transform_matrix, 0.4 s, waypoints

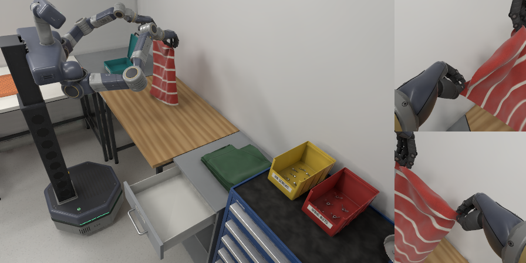R 660 -97 1240, 41 15 -90, 84 33 44, 0, tips 15 47 121, 22 59 126, 4 56 125, -12 51 122, -28 53 109. L 659 143 1234, 42 -11 -90, -87 23 -44, 0, tips 17 -46 122, 23 -59 127, 4 -55 125, -12 -49 122, -28 -51 109. Base. Camera -90 -1440 1857, 46 62 -63, 83 -55 8
right matrix: -0.360 0.838 0.411 0.660 0.933 0.327 0.150 -0.097 -0.009 0.437 -0.899 1.240; gripper: 0.000; thumb: 0.015 0.047 0.121; index: 0.022 0.059 0.126; middle: 0.004 0.056 0.125; ring: -0.012 0.051 0.122; little: -0.028 0.053 0.109
left matrix: -0.257 -0.869 0.422 0.659 -0.966 0.233 -0.108 0.143 -0.004 -0.436 -0.900 1.234; gripper: 0.000; thumb: 0.017 -0.046 0.122; index: 0.023 -0.059 0.127; middle: 0.004 -0.055 0.125; ring: -0.012 -0.049 0.122; little: -0.028 -0.051 0.109
base: 0.000 0.000 0.000

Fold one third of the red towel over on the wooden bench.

right matrix: -0.315 0.822 0.474 0.689 0.949 0.276 0.153 -0.107 -0.005 0.498 -0.867 1.275; thumb: 0.021 0.077 0.103; index: 0.020 0.036 0.115; middle: 0.005 0.045 0.120; ring: -0.012 0.052 0.122; little: -0.028 0.054 0.109
left matrix: -0.256 -0.866 0.429 0.691 -0.967 0.231 -0.109 0.133 -0.004 -0.442 -0.897 1.268; thumb: 0.021 -0.077 0.103; index: 0.019 -0.033 0.115; middle: 0.005 -0.044 0.119; ring: -0.012 -0.050 0.122; little: -0.028 -0.053 0.109
base: 0.000 0.001 0.001
